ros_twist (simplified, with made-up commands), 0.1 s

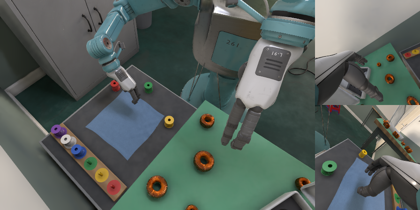R 403 -367 693, 1 0 -100, 44 90 0, 51, tips 15 14 124, 21 79 126, 4 79 125. L 567 -25 1040, 0 0 -100, -100 0 0, 96, tips 15 12 123, 21 -106 124, 4 -106 125. Base. Camera 775 -92 1358, -47 -20 -86, -35 93 -2

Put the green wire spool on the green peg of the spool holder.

right_twist: {linear: {x: -0.223, y: 0.081, z: -0.003}, angular: {x: -0.02, y: 0.01, z: 0.61}}
right_gripper: {position: 0.051}
right_thumb: {thumb_x: 0.000, thumb_y: 0.000, thumb_z: 0.000}
right_index: {index_x: 0.000, index_y: 0.000, index_z: 0.000}
right_middle: {middle_x: 0.000, middle_y: 0.000, middle_z: 0.000}
left_twist: {linear: {x: 0.000, y: 0.000, z: 0.000}, angular: {x: 0.00, y: 0.00, z: 0.00}}
left_gripper: {position: 0.096}
left_thumb: {thumb_x: 0.000, thumb_y: 0.000, thumb_z: 0.000}
left_index: {index_x: 0.000, index_y: 0.000, index_z: 0.000}
left_middle: {middle_x: 0.000, middle_y: 0.000, middle_z: 0.000}
cmd_vel: {linear: {x: 0.000, y: 0.000}, angular: {z: 0.00}}
